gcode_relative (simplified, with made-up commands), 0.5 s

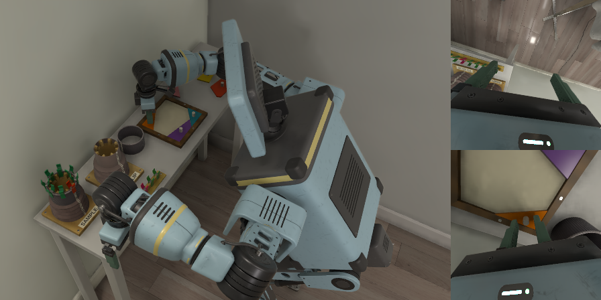R 643 -118 38, 0 0 -100, -52 86 0, 32. L 370 470 281, 0 0 -100, 0 100 0, 110. Base. Camera 5 883 1267, 20 -61 -77, -93 -37 5

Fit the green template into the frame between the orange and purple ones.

T1 G91 G1 X-9.8 Y-56.8 Z21.5 A0.4 B0.1 C-7.2 S32.0
